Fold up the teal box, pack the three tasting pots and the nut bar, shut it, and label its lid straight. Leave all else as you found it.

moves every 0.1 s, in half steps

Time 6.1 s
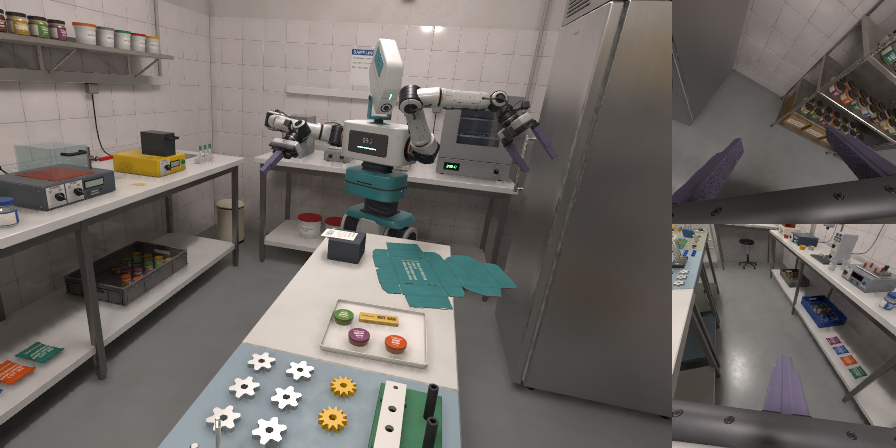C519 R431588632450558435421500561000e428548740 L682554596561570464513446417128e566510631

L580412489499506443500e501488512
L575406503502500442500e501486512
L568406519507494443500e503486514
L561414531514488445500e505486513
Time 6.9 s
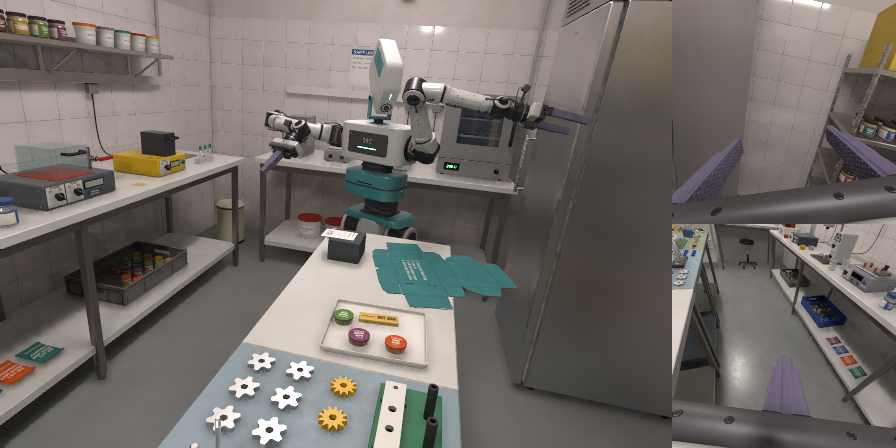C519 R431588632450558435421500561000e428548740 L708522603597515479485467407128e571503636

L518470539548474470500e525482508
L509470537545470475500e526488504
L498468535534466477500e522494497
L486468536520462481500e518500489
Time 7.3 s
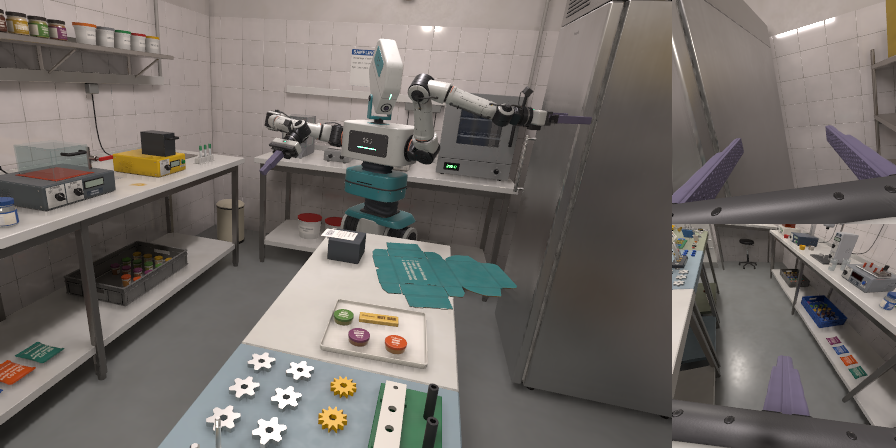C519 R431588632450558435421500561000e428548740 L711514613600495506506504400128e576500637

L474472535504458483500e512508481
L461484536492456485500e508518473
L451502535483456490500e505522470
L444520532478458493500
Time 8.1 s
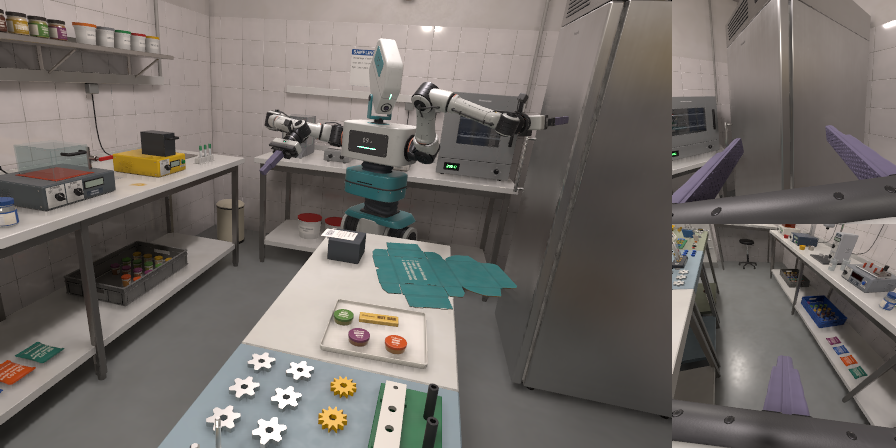C519 R431588632450558435421500561000e428548740 L689521626576495565564487424128e578508626

L436556509487468513500
L439554504489472513500
L445550501491476513500
L451544500493480512500e503516487
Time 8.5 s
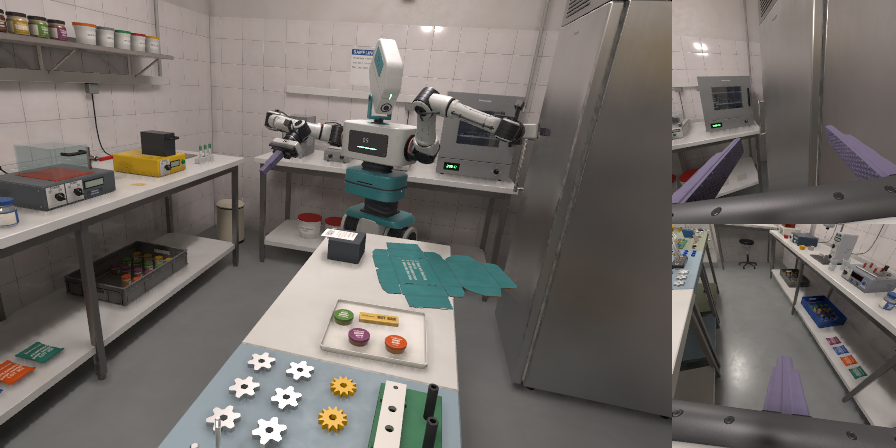C519 R431588632450558435421500561000e428548740 L676533627561508579579488440128e579512622

L458536498493482512500e501514487
L467526498494486510500e504510491
L477520497498490507500e503506495
L485512499499494504500e501504496
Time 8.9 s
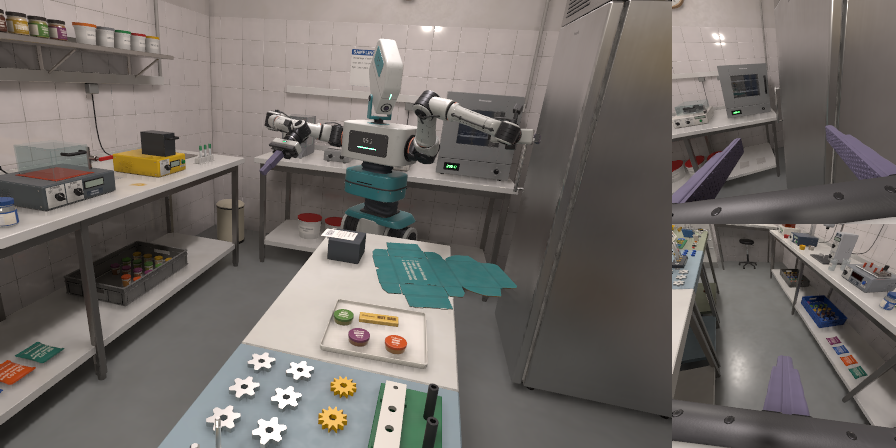C519 R431588632450558435421500561000e428548740 L669539627552515584585492449128e579514620

L494504499
hold
hold
L511482503524500480460
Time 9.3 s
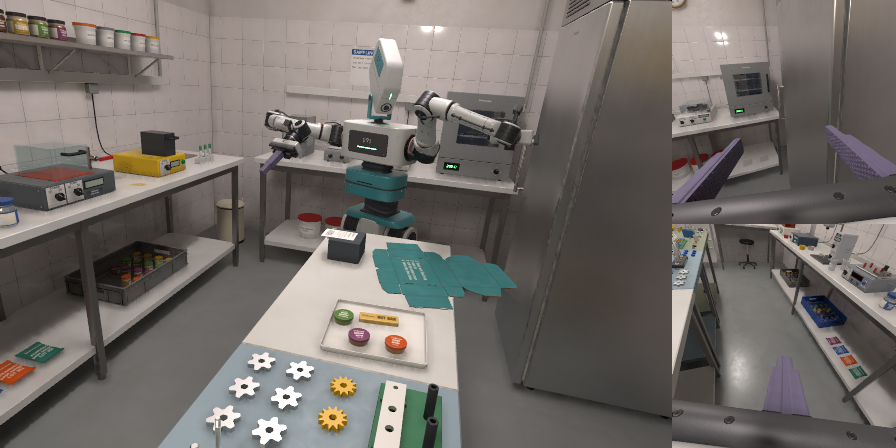C519 R431588632450558435421500561000e428548740 L667540627550516585586493450128e579515620

L518462506549500457460
L517454502560500449460
L514448497560500451500
L509444496561500452460
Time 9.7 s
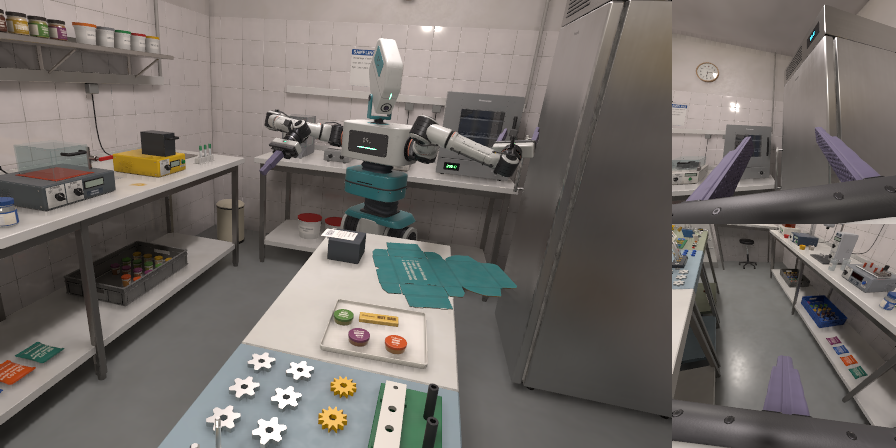C519 R431588632450558435421500561000e428548740 L671528627545458579581483445088e577534609

L504442491561498452460
L499438486563498454460e524600474
L494436483564498458460e538590480
L489434478564496460460
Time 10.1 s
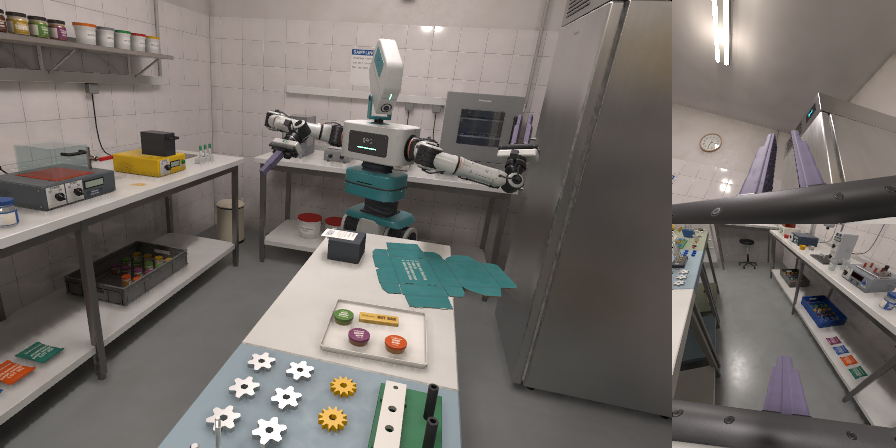C519 R431588632450558435421500561000e428548740 L670515624520415548576483438013e582556603

L483432473566494459476
L478430468567492461500
L471428466567490463500e571568503
L463426459568486465500e578552508
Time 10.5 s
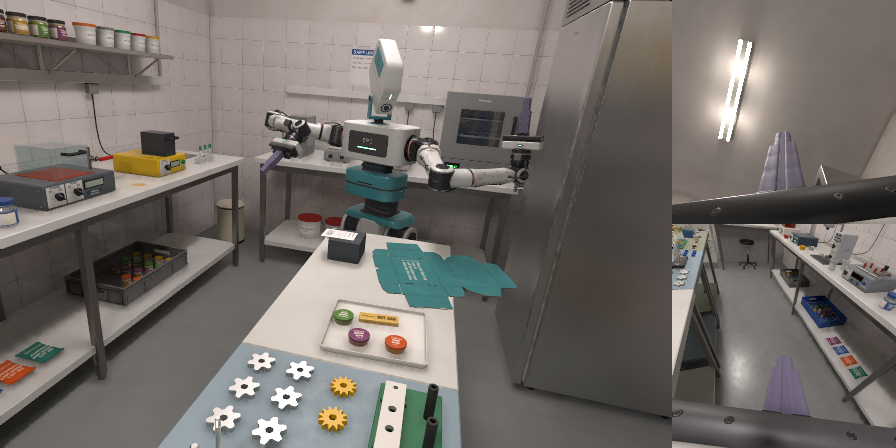C519 R431588632450558435421500561000e428548741 L664499617490401501577492437000e596574602

L455426451568482467500
L447428441567478470500
L438430433565474472500
L427438421562468477500
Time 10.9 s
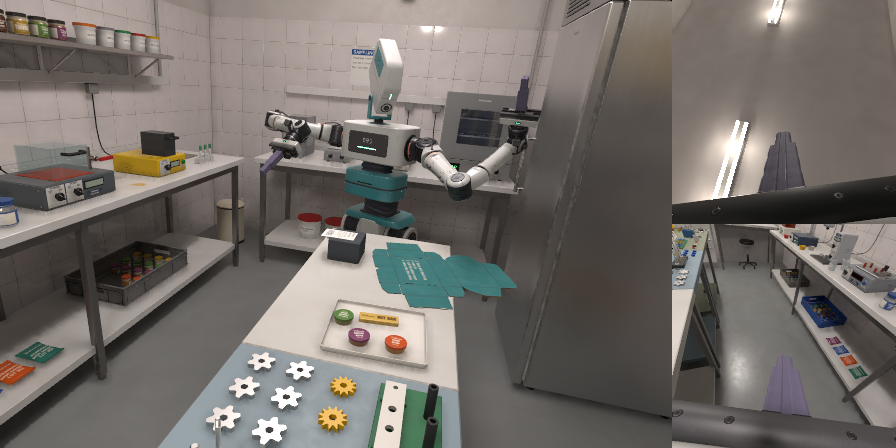C519 R431588632450558435421500561000e428548740 L652483603473418450587502450000e615582605

L419446413558462478500
L414458408549460480500e558494519
L411472404537458481500
L409484403524460482500
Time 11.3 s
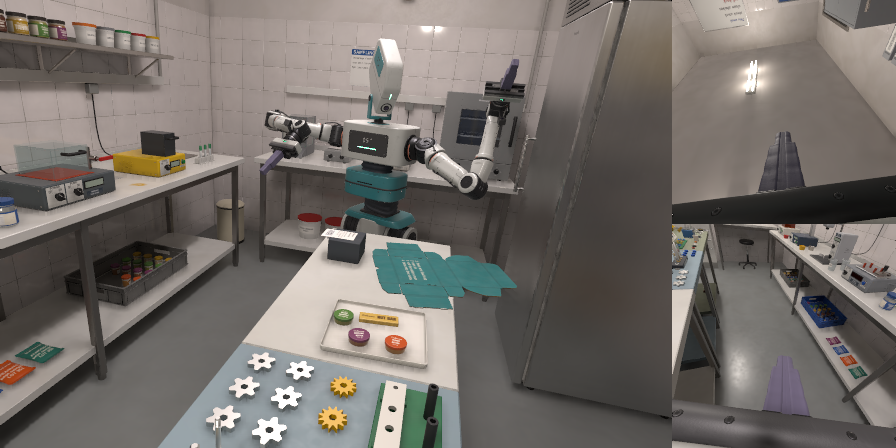C519 R431588632450558435421500561000e428548740 L632475583483444419598499480000e629582610

L407492405516462480500
L403498412503464477500
L398500420494468475500
L388498428485474471500
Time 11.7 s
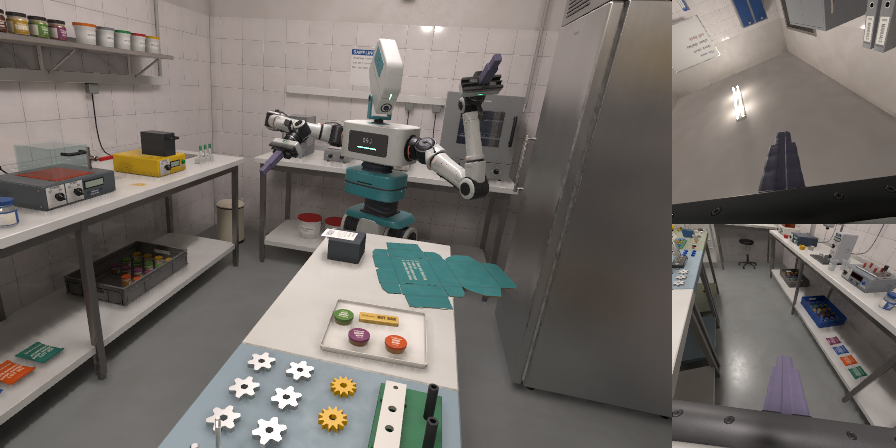C519 R431588632450558435421500561000e428548740 L610474565495446416598482506000e631583611

L380496438477478464500
L373496450470482460500
L369498462465486457500
L365504469464490451500
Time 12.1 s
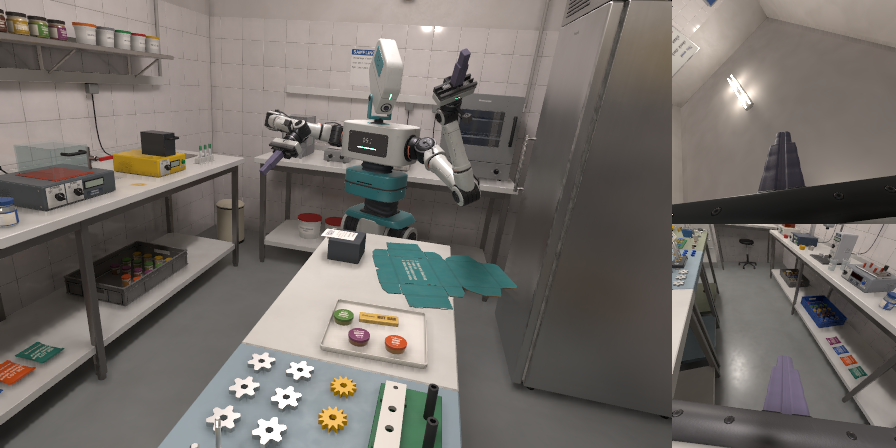C519 R431588632450558435421500561000e428548740 L586474556489432427589461523000e624588610

L362512474463494449500
L361522478462500445500
L360532482461502441500
L365546487461506440500
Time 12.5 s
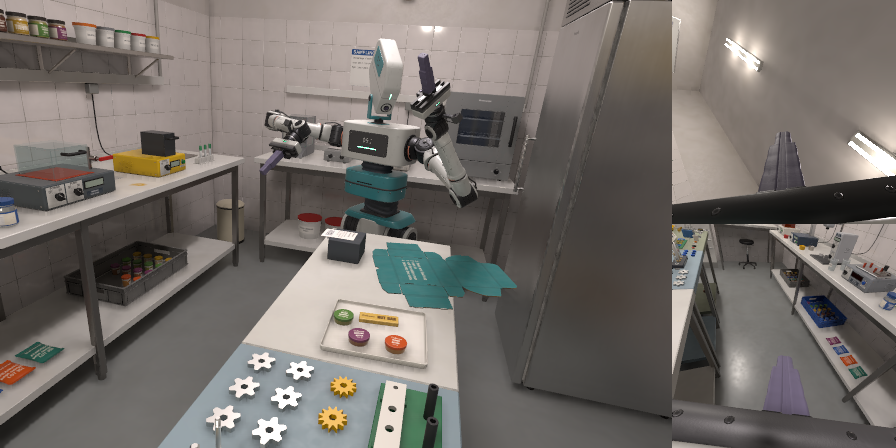C519 R431588632450558435421500561000e428548740 L551480552456424452564436542000e621589610

L371560494460508436500
L385576501461510433500
L401590505465512432500
L420602509471512429500
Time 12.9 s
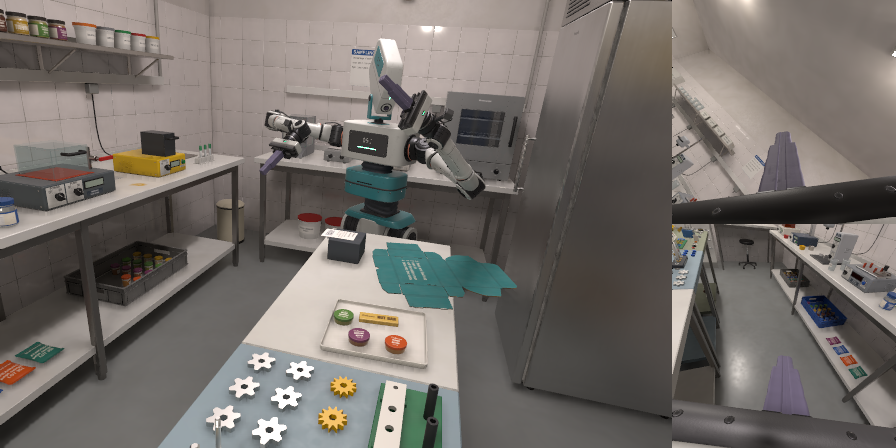C519 R431588632450558435421500561000e428548740 L528496553424441474538427557000e626581609

L437612511474510426500
L454620513478506425500
L464626513484500424500
L468628514486496423500
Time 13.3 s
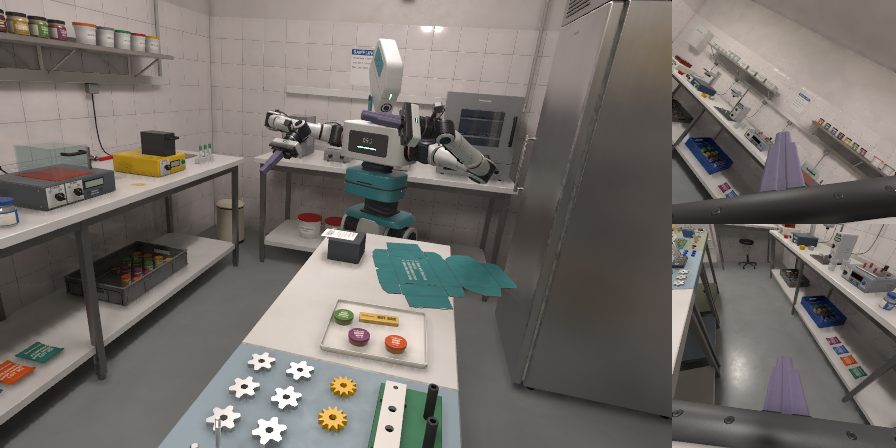C519 R431588632450558435421500561000e428548740 L516526556401494484493429570000e633566609

L470628513488492425500
L474628512487486429500
L479622513486482431500
L482618512485478436500
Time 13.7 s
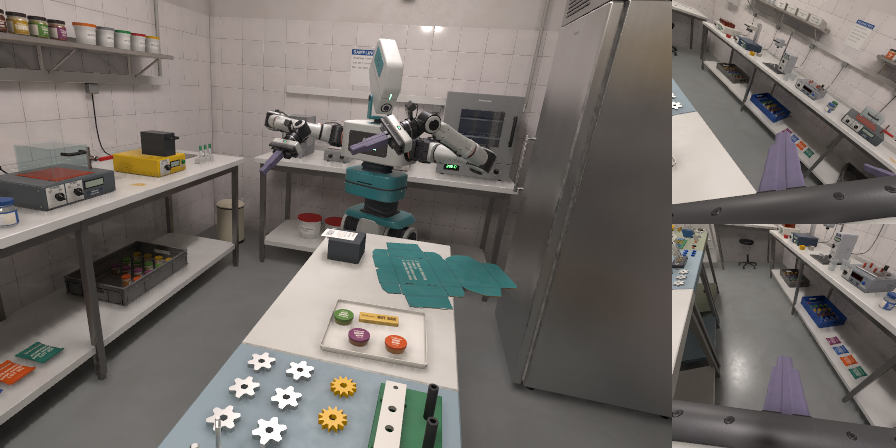C519 R431588632450558435421500561000e428548740 L511553559413541472453451574000e631557608

L486614512480474441500
L492612510475472446500
L497604511470470452500
L500596516465468459500
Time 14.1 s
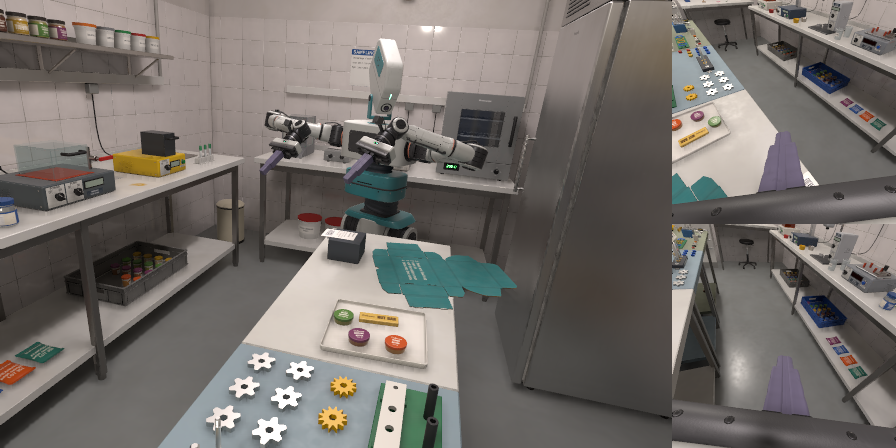C519 R431588632450558435421500561000e428548740 L509577562443561445426490566000e622554605

L503584520463470468500
L503548514475482483500
hold
hold
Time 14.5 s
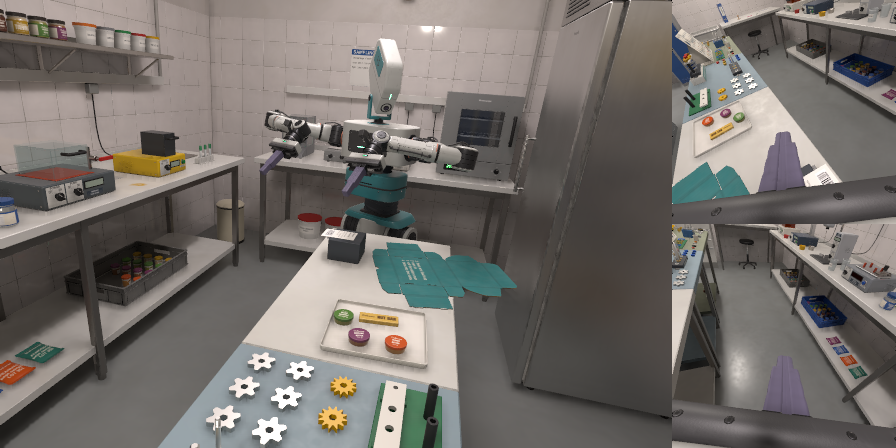C519 R431588632450558435421500561000e428548740 L510586565456557430419508558000e614556603

hold
hold
B500500495
B500500488
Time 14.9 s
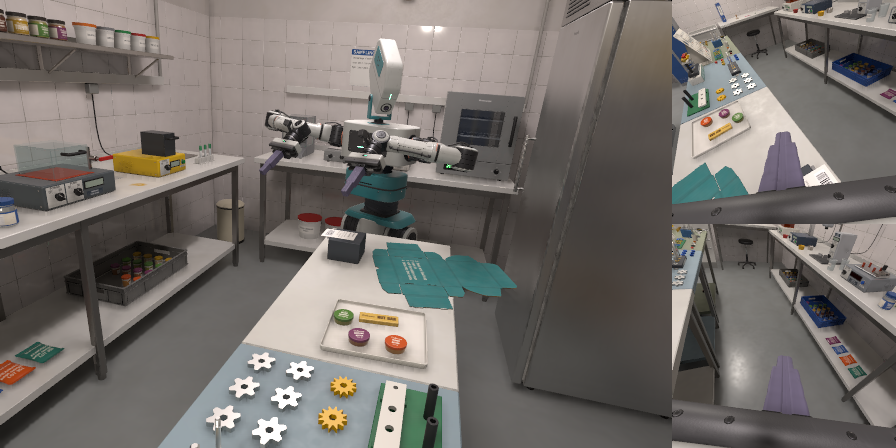C519 R431588633449558436422500562000e428548741 L508586565455557431420508559000e613556602

B500500479
R499500502 L496500501 B500500470
B500500461
B500500453
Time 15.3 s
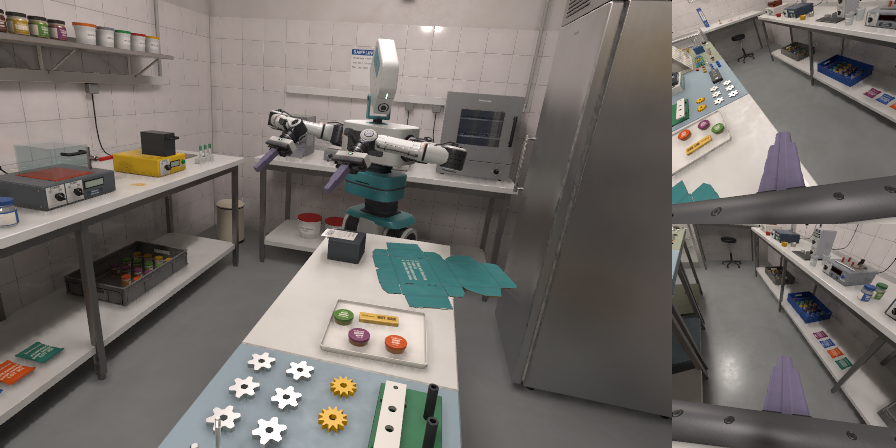C519 R422588646443558441428500570000e430548753 L492586571448557436426507567000e602556598

B500500446
R498500500 L498500500 B500500440
R499500502 B500500435
R499500502500502500500 L499500502 B500500430
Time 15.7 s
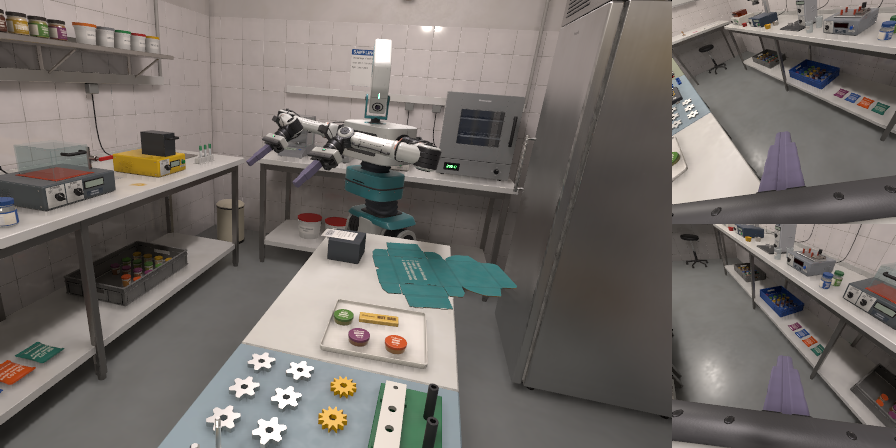C519 R409588674433558453443500582000e437548776 L464586586437557447440508579000e578556592

B500500425
B500500422
B500500420
B500500420
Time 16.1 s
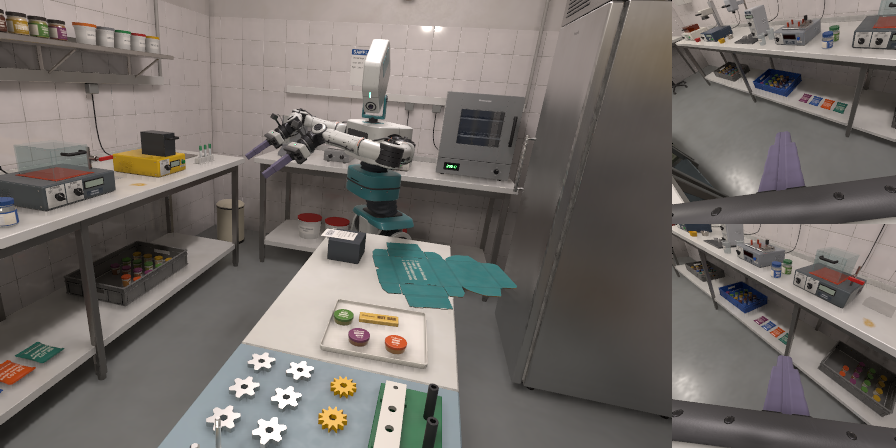C519 R401588711424557471465500593000e452548803 L433586613426557463460508591000e546556592

B500500420
B500500420
B500500422
B500500425
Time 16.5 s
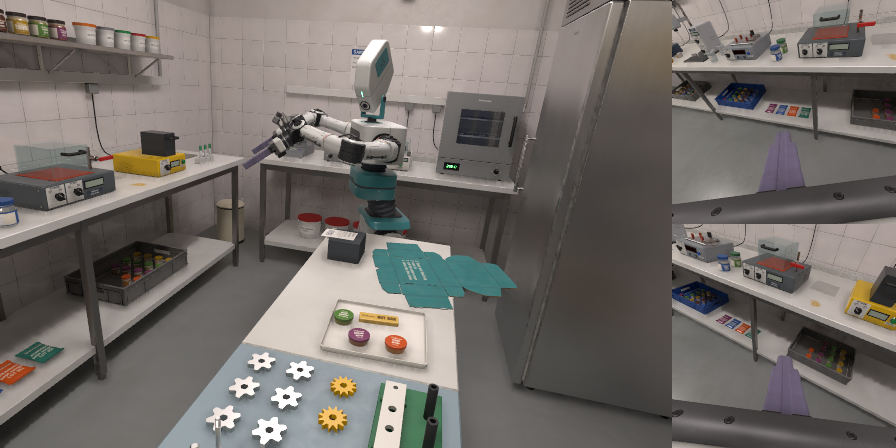C519 R402588749419558490488500599000e474548826 L410586646420557482483508598000e514556599

B500500429
B500500433
B500500439
B500500446
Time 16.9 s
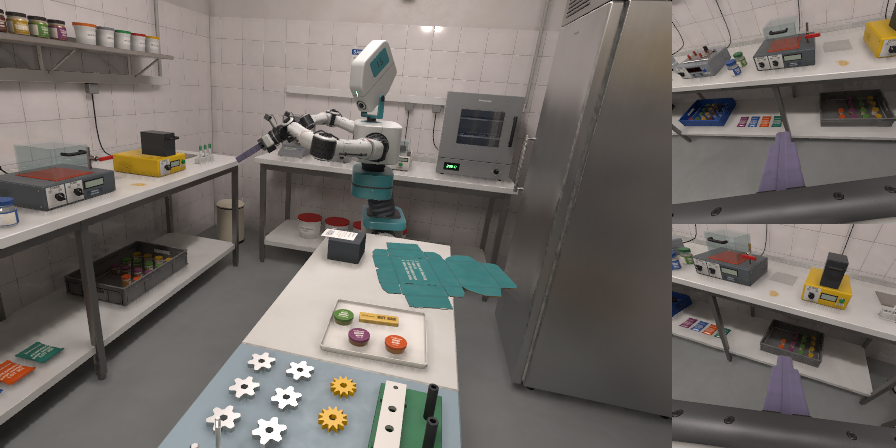C519 R410588780418558506508500600000e496548841 L397586677418557498503508600000e489556610

R500500498 B500500453
L501500498 B500500460
B500500468
L500500498 B500500477
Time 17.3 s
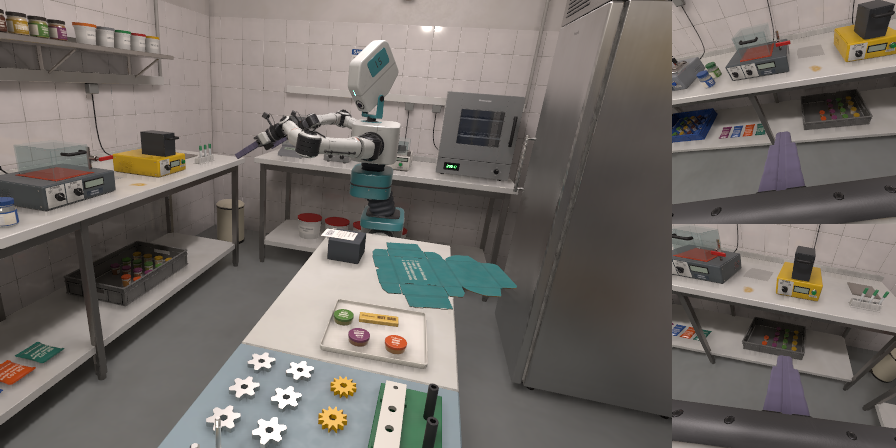C519 R417588796420557516519500598000e511548848 L393586696418557508515508599000e475556620

R500500498 L500500498 B500500486
R499500496 L499500496
B503500502
R500500498500498500500 B508500508
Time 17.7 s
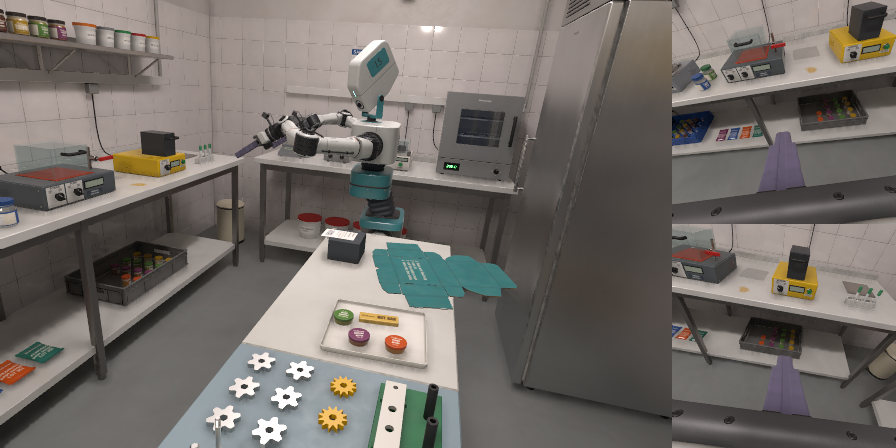C519 R417587797420557516520500598000e513548849 L392585697418557509516508598000e473556622

R498502500 B513500513
R498502500500500500500 B518500519
L500502500 B524501524
R498500499 L500502498 B530501529
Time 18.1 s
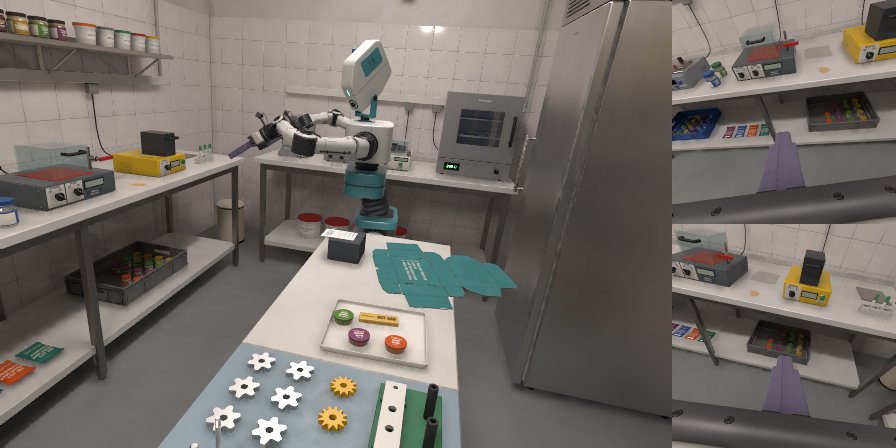C519 R404587790419557511513500599000e499548848 L386585689418557504509508599000e471556618

B534501534
R498502499 L498502499 B539501540
L501500498 B543502544
B548502548
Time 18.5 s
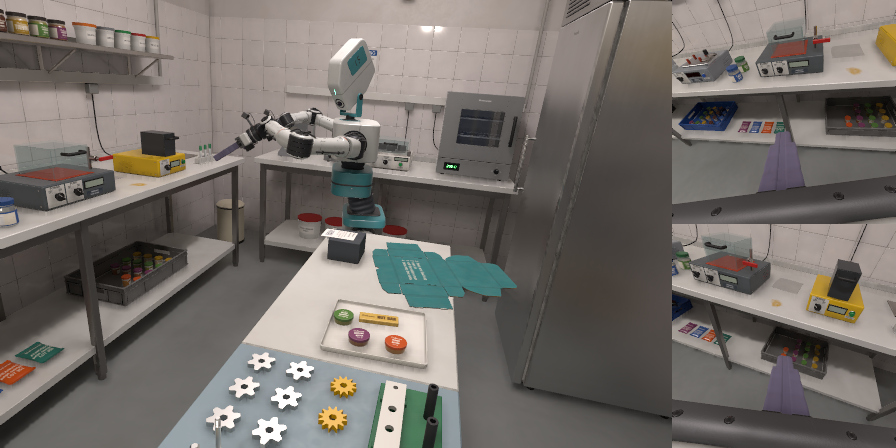C519 R380588772418557501501500600000e468548842 L374586669418557493497508600000e468556611

B552502552
B555503557
B558504560
R499500496 B562504563
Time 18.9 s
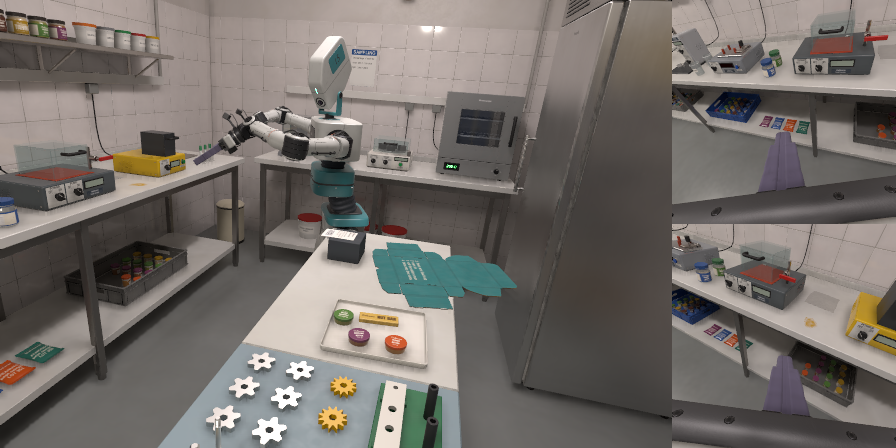C519 R353588747419557488486500599000e426548828 L363586645420557481482508598000e465556600

B565504566
B567504569
L500500498 B569504570
B571505572
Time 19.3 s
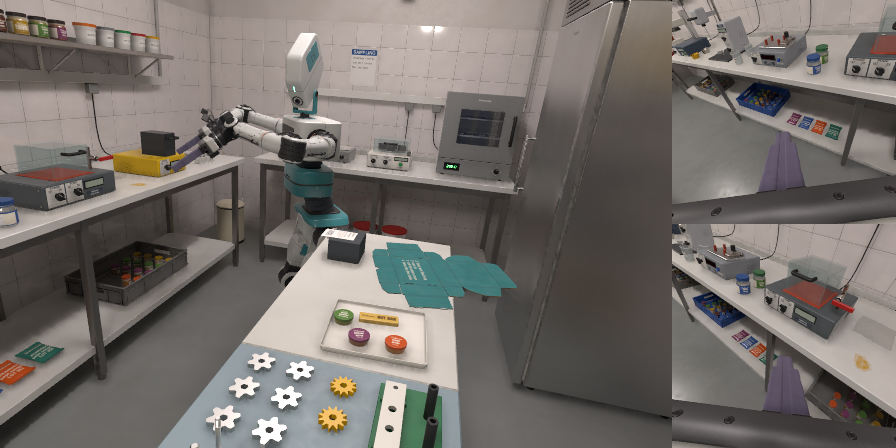C519 R321588701424557470463500593000e378548801 L354586604427557463459508591000e464556586

B572505573
L501502498 B573505574
B573505575
B573505575
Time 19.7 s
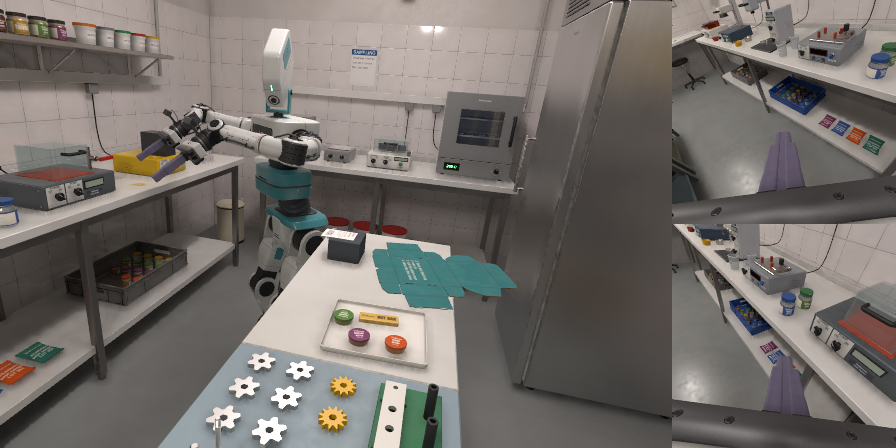C519 R300588651433558453443500582000e334548761 L355586564437557447440508579000e466556571

B573505575
B572505574
B571505572
B570505570
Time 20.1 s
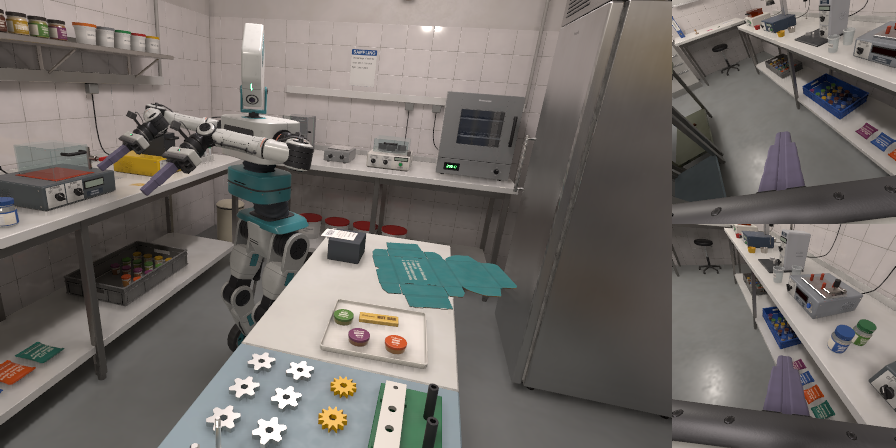C519 R292588604443558441428500569000e299548713 L364586530449557436425508566000e471556557

B568504569
B565504567
B562504564
B559503561
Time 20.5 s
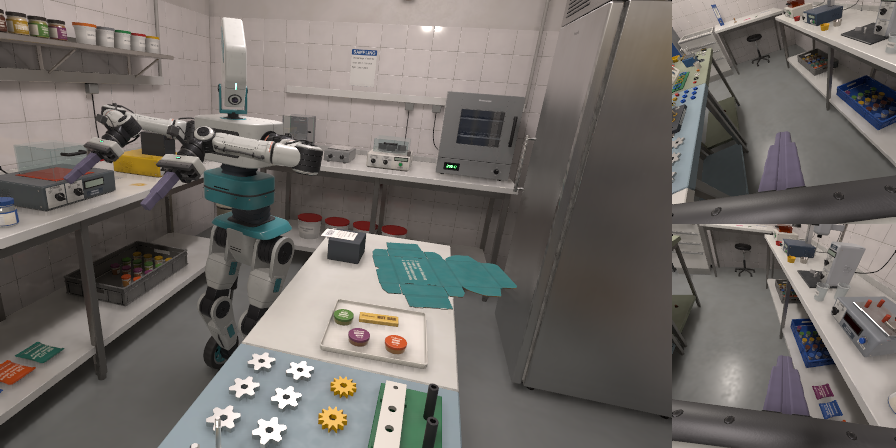C519 R294588555457558431415500553000e279548663 L379586497463557427413508549000e479556546

L500500500 B556503557
B553503553
R500498502 B549502549
B544501546
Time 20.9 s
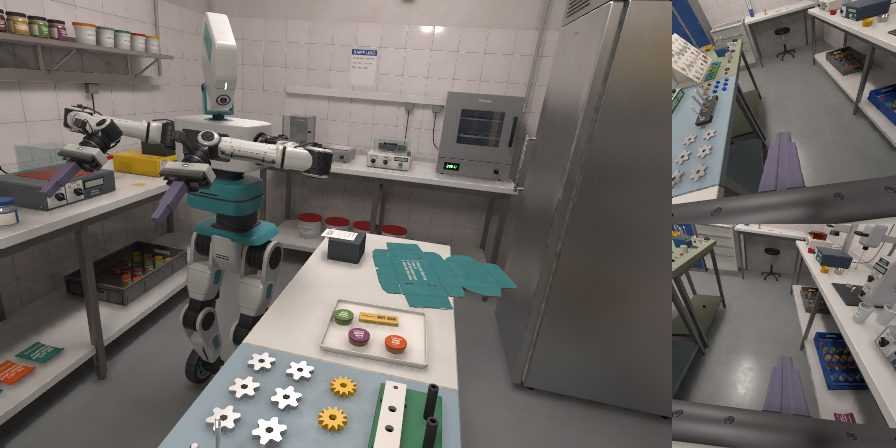C519 R304588512470558424407500537000e270548620 L398586470477557421406507533000e486556538

B540501541
B535501536
L500500500 B530501531
R499500502 L498498500 B525501526
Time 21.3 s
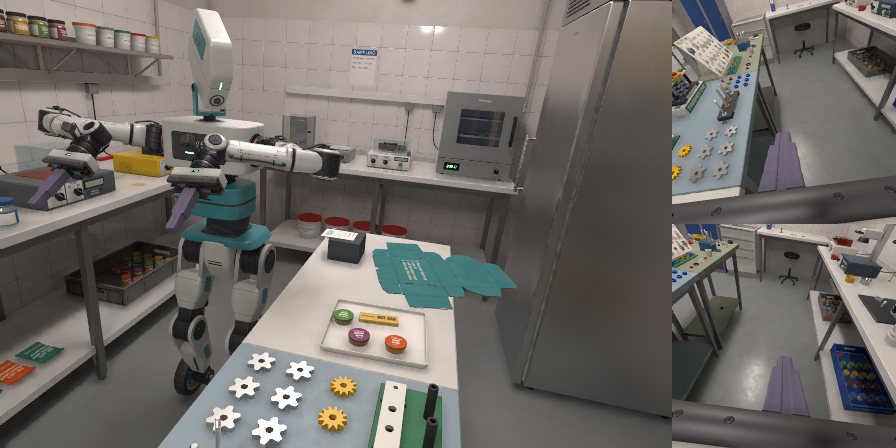C519 R313588489478557421404500526000e268548591 L411586457486557419403507523000e492556533

B520501520
B515500514
B509500509
R499498502 L499498502 B504500504
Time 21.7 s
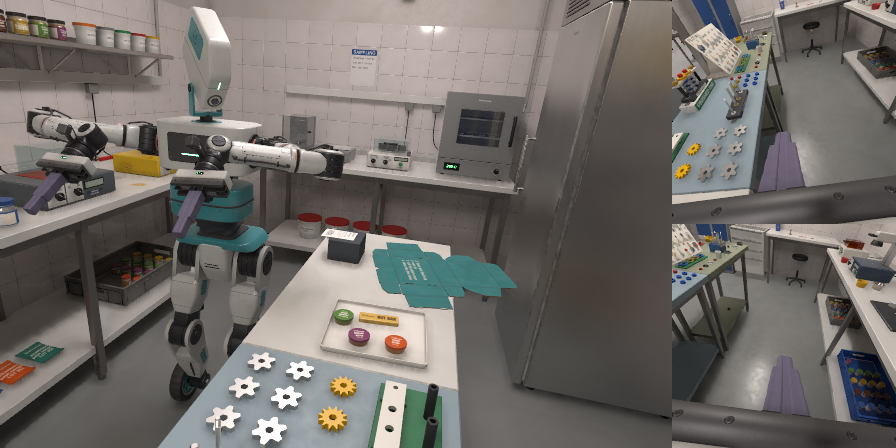C519 R317588481482557420403500523000e268548578 L416586453489557419402508519000e494556531

L499498502 B501500504
B500500509
B500500516
B500500522
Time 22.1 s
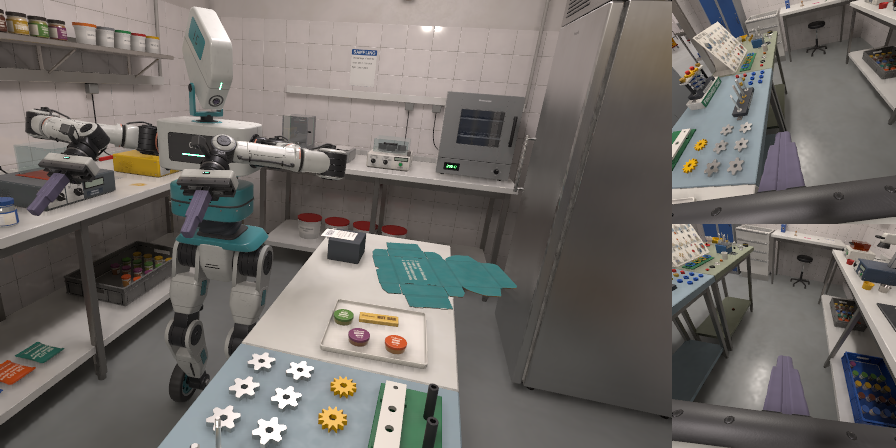C519 R322588478484557420402500519000e269548575 L422586454492557418401508515000e496556534

R502500500 L502500500 B500500529
L502500500 B500500536
B500500542
R502500500 L502502501 B500500547
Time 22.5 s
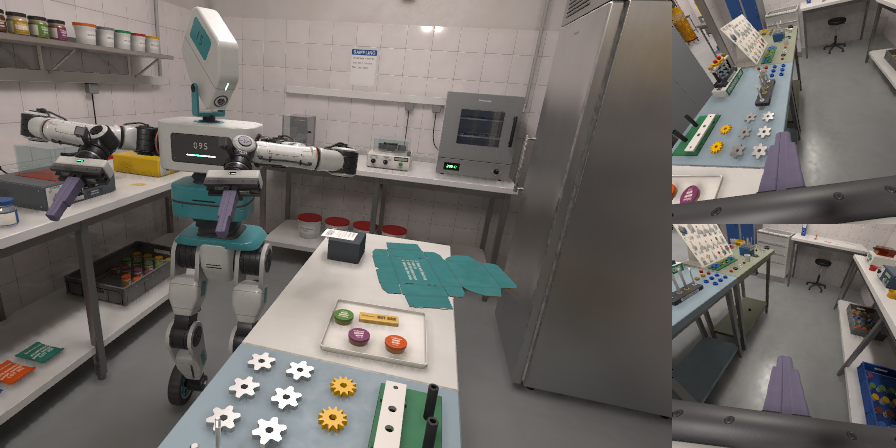C519 R338588471494557418400500508000e274548562 L441586458501557418400508504000e505556545

B500500553
R502500500 B500500558
L502500500 B500500563
B500500567
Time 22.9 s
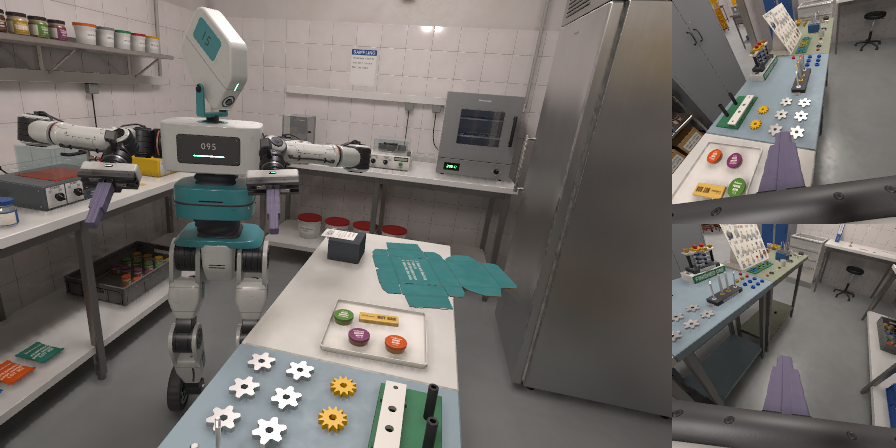C519 R367588464509557419401500490000e286548542 L469586470516557419401508486000e516556566

B500500571
B500500575
B500500578
B500500580
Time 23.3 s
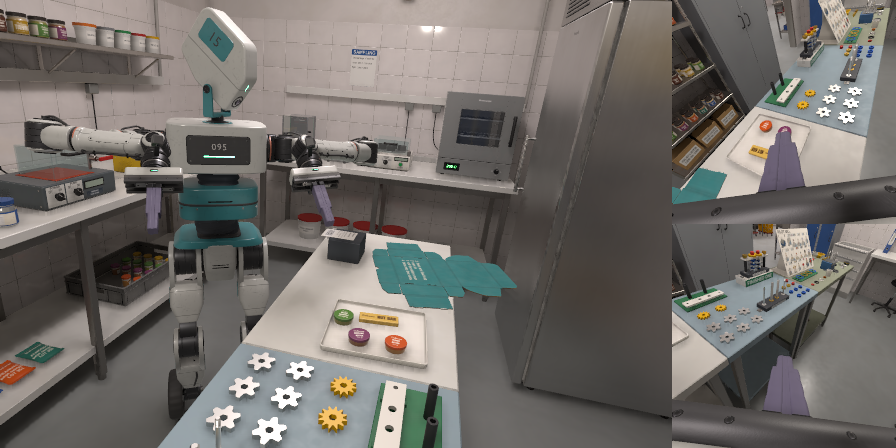C519 R403588462527557423406500467000e307548520 L502586492534557425407507463000e525556596

L500500502 B500500581
B500500582
B500500583
B500500584
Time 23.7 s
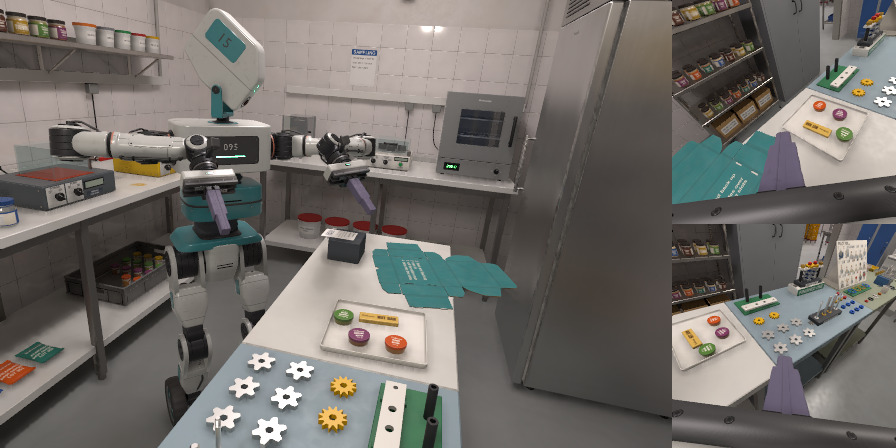C519 R443588470546557432417500444000e334548502 L531586523552557436419507441000e527556630

B500500584
B500500583
B500500581
B500500578
